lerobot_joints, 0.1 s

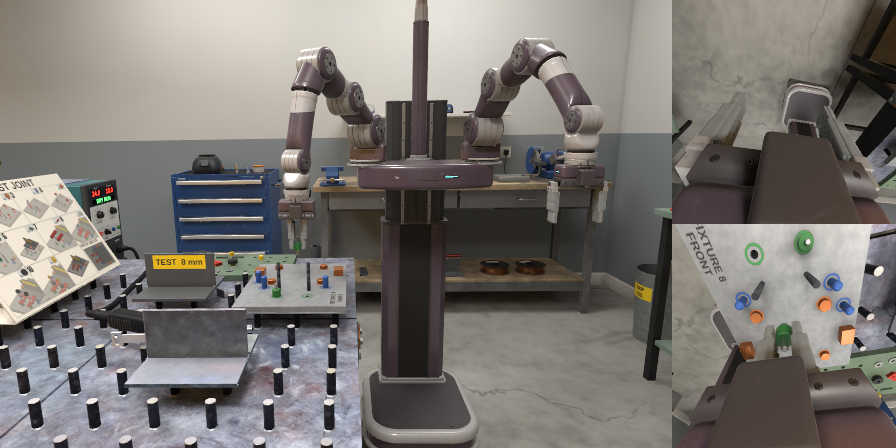R joints 32 53 -5 117 -2 15 -30, 374 -389 186, -1 -1 -100, 0 -100 1, 21. L joints 12 35 22 78 0 44 -12, 510 284 279, 0 0 -100, 0 -100 0, 94. Torso joints 814. Base. Camera 1580 -249 481, -98 -3 -19, -3 100 -2
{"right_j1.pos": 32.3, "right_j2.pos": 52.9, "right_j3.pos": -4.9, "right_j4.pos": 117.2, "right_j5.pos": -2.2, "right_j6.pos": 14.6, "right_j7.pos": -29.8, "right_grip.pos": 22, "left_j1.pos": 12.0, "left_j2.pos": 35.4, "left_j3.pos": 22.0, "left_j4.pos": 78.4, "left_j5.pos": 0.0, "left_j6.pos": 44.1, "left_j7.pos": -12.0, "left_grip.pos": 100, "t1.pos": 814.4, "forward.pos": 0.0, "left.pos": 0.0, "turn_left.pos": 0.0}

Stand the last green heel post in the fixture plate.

{"right_j1.pos": 27.5, "right_j2.pos": 55.3, "right_j3.pos": -6.5, "right_j4.pos": 110.8, "right_j5.pos": -0.3, "right_j6.pos": 20.1, "right_j7.pos": -27.0, "right_grip.pos": 11, "left_j1.pos": 12.0, "left_j2.pos": 35.4, "left_j3.pos": 22.0, "left_j4.pos": 78.5, "left_j5.pos": 0.0, "left_j6.pos": 44.1, "left_j7.pos": -12.0, "left_grip.pos": 100, "t1.pos": 814.4, "forward.pos": 0.0, "left.pos": 0.0, "turn_left.pos": 0.0}
